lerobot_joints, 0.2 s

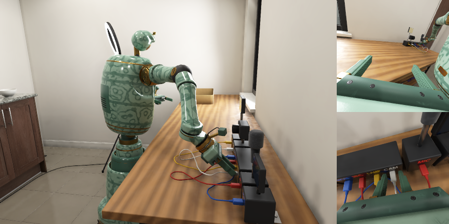R joints 14 99 -118 58 -70 -64 80, 86 -858 56, 53 -47 -71, -66 -75 0, 31. L joints -3 44 -6 119 139 -63 116, 381 154 116, 22 -97 -7, -97 -22 0, 110. Torso joints 261. Base. Camera -486 -1417 468, 48 85 -24, 87 -50 -3
{"right_j1.pos": 14.3, "right_j2.pos": 98.9, "right_j3.pos": -118.3, "right_j4.pos": 57.9, "right_j5.pos": -69.6, "right_j6.pos": -63.8, "right_j7.pos": 79.8, "right_grip.pos": 28, "left_j1.pos": -2.8, "left_j2.pos": 43.7, "left_j3.pos": -5.7, "left_j4.pos": 119.2, "left_j5.pos": 139.0, "left_j6.pos": -63.4, "left_j7.pos": 115.7, "left_grip.pos": 100, "t1.pos": 260.7, "forward.pos": 0.0, "left.pos": 0.0, "turn_left.pos": 0.0}

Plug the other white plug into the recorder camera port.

{"right_j1.pos": 13.9, "right_j2.pos": 105.4, "right_j3.pos": -119.1, "right_j4.pos": 67.0, "right_j5.pos": -68.7, "right_j6.pos": -66.9, "right_j7.pos": 77.0, "right_grip.pos": 64, "left_j1.pos": -2.8, "left_j2.pos": 43.7, "left_j3.pos": -5.7, "left_j4.pos": 119.2, "left_j5.pos": 139.0, "left_j6.pos": -63.4, "left_j7.pos": 115.7, "left_grip.pos": 100, "t1.pos": 260.9, "forward.pos": 0.0, "left.pos": 0.0, "turn_left.pos": 0.0}
